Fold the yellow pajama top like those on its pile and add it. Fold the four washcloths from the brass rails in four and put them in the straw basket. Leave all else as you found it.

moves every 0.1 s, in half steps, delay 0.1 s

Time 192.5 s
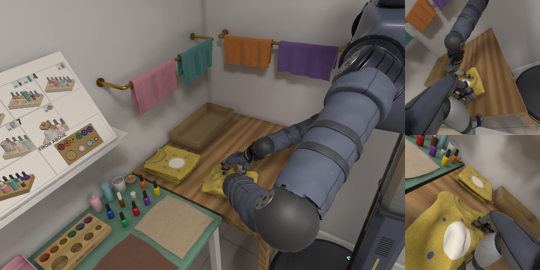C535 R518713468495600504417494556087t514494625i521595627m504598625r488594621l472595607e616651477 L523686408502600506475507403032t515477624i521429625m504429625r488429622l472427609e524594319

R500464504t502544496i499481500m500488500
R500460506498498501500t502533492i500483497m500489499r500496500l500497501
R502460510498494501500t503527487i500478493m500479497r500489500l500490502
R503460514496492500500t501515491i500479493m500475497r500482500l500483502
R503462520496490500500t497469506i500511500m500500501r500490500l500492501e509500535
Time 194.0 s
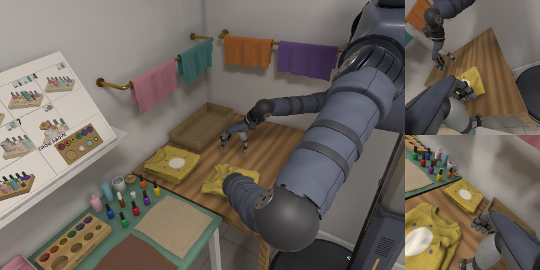C535 R519689486494600493408497538070t515505624i521589625m504589625r488590622l473588610e623648502 L522686408502600506475507403032t515477624i521429625m504429625r488429622l472427609e524594319

hold
hold
hold
L500500504
L496500519502500499500
L492498535503502501500
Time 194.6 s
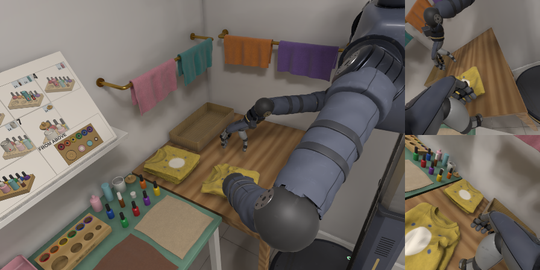C535 R519689486494600493407497537070t515505624i521589625m504589625r488590622l473588610e623648503 L522686408502600506475507403032t515477624i521429625m504429625r488429622l472427609e524594320

L488498554503502503500e494538524
L486496570503500503500e499554530
L482494582505496502500e500562539
L473488593505492502500e501568549
L467484598505484502500e510578554
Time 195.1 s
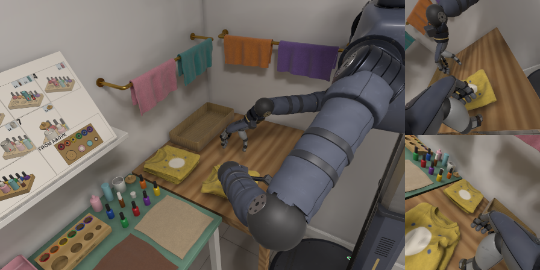C535 R519689486494600493407497537070t515505624i521589625m504589625r488590622l473588610e623648503 L520686422500600509475509404032t515477624i521429625m504429625r488429622l472427609e523605327

L460480598505476502500e520582559
L454480592504468500500e530584561
L447480580505458496500e539582564
L442484562503450492500e549580563
L439490542502444489500e558574562
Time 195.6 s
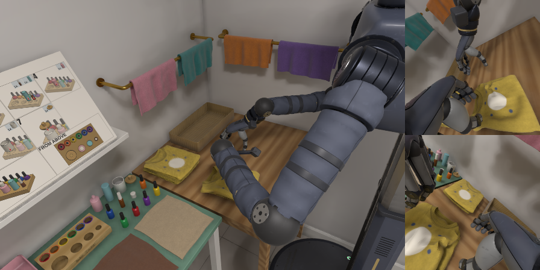C535 R519689486494600493407497537070t515505624i521589625m504589625r488590622l473588610e623648502 L507681449498599514500514401032t515477624i521429625m504429625r488429622l472427609e528626343

L440498523501440485500e563566560
L446508505500440483500e564556557
L455518489499442481500e562546551
L466524479497448480500e557536543
L476526475496456482500e548528537
